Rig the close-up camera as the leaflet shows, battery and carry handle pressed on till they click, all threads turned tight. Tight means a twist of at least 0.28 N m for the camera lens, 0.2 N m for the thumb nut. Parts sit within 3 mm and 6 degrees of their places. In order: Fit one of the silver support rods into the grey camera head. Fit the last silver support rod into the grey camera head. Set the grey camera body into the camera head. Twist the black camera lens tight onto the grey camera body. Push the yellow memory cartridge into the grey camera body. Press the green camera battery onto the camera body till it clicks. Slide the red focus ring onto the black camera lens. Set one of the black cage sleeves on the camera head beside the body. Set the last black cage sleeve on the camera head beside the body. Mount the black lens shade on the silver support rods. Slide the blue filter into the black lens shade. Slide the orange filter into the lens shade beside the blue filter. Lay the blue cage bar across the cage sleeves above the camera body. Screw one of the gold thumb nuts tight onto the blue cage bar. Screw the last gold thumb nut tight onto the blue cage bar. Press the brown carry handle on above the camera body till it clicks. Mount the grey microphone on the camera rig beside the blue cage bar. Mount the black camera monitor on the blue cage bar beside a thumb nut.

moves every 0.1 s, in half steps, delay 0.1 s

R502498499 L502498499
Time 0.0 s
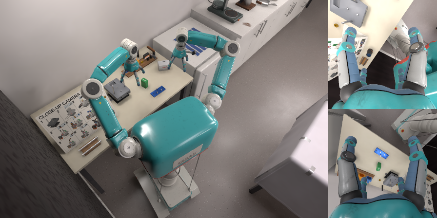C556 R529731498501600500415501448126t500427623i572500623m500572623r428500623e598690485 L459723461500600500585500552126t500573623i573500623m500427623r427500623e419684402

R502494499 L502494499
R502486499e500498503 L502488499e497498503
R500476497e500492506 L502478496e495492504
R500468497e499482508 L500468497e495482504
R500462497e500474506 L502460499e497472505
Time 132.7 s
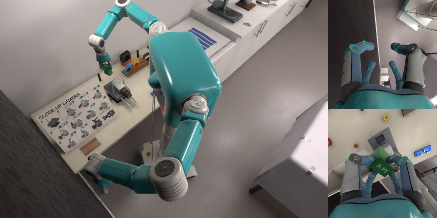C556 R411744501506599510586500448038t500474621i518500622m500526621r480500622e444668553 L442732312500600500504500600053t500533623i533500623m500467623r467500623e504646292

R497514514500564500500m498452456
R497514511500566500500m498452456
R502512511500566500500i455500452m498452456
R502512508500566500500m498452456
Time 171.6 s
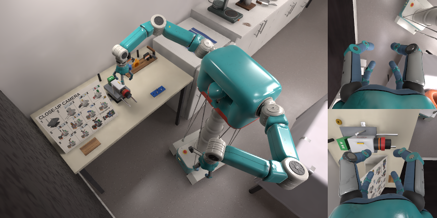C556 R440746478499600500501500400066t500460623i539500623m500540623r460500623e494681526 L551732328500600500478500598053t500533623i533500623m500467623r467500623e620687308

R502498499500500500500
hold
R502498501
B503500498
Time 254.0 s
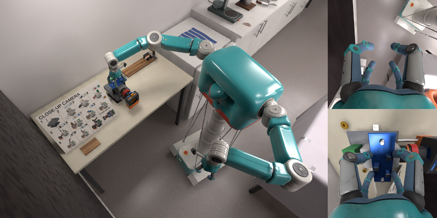C556 R426771492502600506499506400061t500464621i537500622m500538622r462500622e490701516 L554732326500600500477500597053t500533623i533500623m500467623r467500623e623687306

hold
R502498501
hold
hold
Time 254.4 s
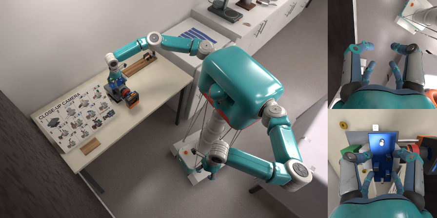C556 R426772492502600506499506400061t500464621i537500622m500538622r462500622e490702516 L554732326500600500477500597053t500533623i533500623m500467623r467500623e623687306

Rt500525490i456500477m500456477r544500477
Rt500487500i492500498m500492498r508500498
Rt500472499i525500499m500525499r475500499
Rt500465496i526500499m500526498r474500498
Rt500481498i526500498m500526497r474500497
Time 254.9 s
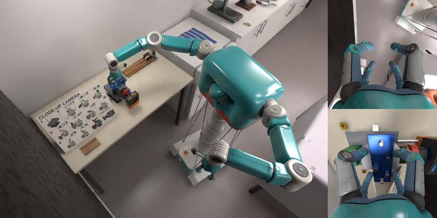C556 R426772492503600506499506400088t500446622i546500623m500548623r452500623e490702516 L554732326500600500477500597053t500533623i533500623m500467623r467500623e623687306

R500498500t500506501i506500499m500504499r496500499
Rt500516503i493500500m500492501r509500501
Rt500514503i489500502m500488502r513500502
Rm500491501r510500501
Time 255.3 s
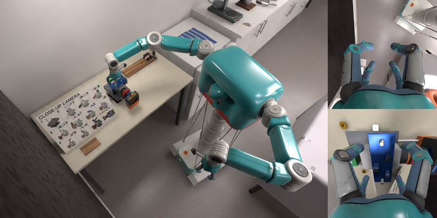C556 R426773492502600506500506400094t500448622i555500622m500555622r445500622e490702516 L554732326500600500477500597053t500533623i533500623m500467623r467500623e623687306

Ri495500501m500494501
hold
hold
R502474499
R501450498
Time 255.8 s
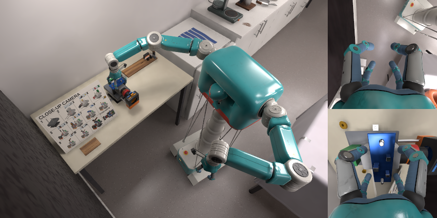C556 R426773492502600506500506400086t500450623i550500623m500550623r450500623e490702516 L554732326500600500477500597053t500533623i533500623m500467623r467500623e623687306

R505436494
R516436489
R538436474e514450527
R563436459498500501500
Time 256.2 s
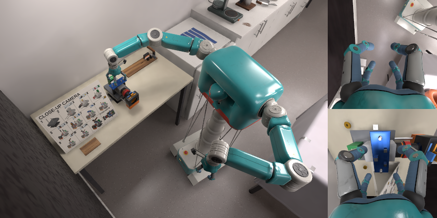C556 R427761490502600506499506400086t500450623i550500623m500550623r450500623e491696518 L554732326500600500477500597053t500533623i533500623m500467623r467500623e623687306

R579440448
R586446444498500499500
R588452444496500499500
R590454443
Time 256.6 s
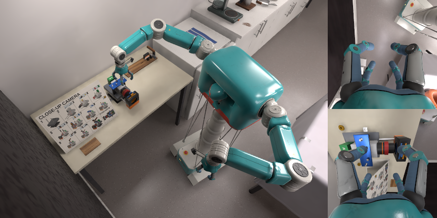C556 R444748478502600504499504400086t500450623i550500623m500550623r450500623e496684527 L554732326500600500477500597053t500533623i533500623m500467623r467500623e623687306

R590458443e513468509
R589458441498500501500e510468499
R589460441496500501500e507474496
R588462444e504480491
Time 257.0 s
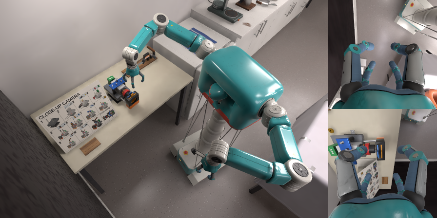C556 R461740467501600503499503400086t500450623i550500623m500550623r450500623e498679528 L554732326500600500477500597053t500533623i533500623m500467623r467500623e623687306

R576468453e502480485
R560476464e500486485
R536484479e500492492
Re501494498
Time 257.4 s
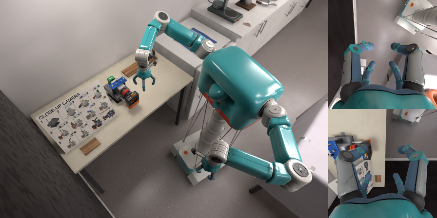C556 R477734457500600501499501400086t500450623i550500623m500550623r450500623e498675525 L554732326500600500477500597053t500533623i533500623m500467623r467500623e623687306

R500498500
hold
hold
R502490501e495508506 L502490501e499500498
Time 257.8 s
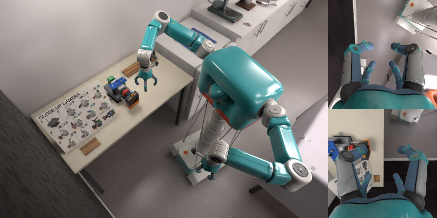C556 R478733456501600501499501400086t500450623i550500623m500550623r450500623e498674525 L554732326500600500477500597053t500533623i533500623m500467623r467500623e623687306

R502476501e491510507 L502476501e497496497
R501464502e489502505 L501462502e495486497
R501452502e491490505 L501452502e496474499
R502442501e492484502 L502444501e496468499
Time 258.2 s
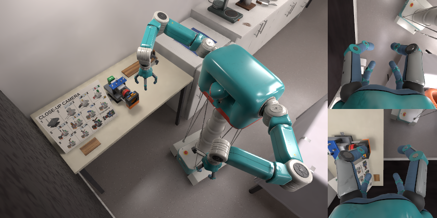C556 R478729456501600501499501400086t500450623i550500623m500550623r450500623e497675525 L554728326500600500477500597053t500533623i533500623m500467623r467500623e622686306

R502444501e494480500 L502444501e496468499
R502452499e496476499 L502452499e498468499
R500458500e496476501 L500458500e498468499
R501456502e496476501 L501456502e498466499
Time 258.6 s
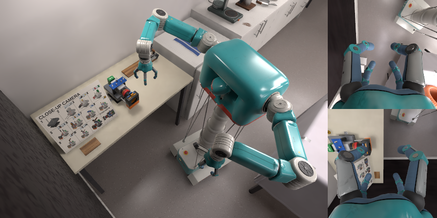C556 R478718456501600501499501400086t500450623i550500623m500550623r450500623e495670525 L554717326500600500477500597053t500533623i533500623m500467623r467500623e622678306

R502454501e496474501 L501454502e498464501
R502456501e496476499 L502456501e498466501
R502458501e496478499 L502456501e498468499
R502456499e496478499 L502456501e498468499
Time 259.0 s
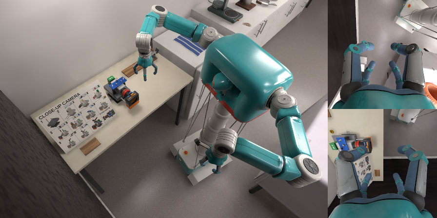C556 R478709456501600501499501400086t500450623i550500623m500550623r450500623e494665525 L554708326500600500477500597053t500533623i533500623m500467623r467500623e621671306

R502458499e496480499 L502460501e498468499
R501470502e496488499 L502472501e499476498
R501486502500498500500e496504499 L502486501e498490501
R502496501e498510499 L500494500e498502501
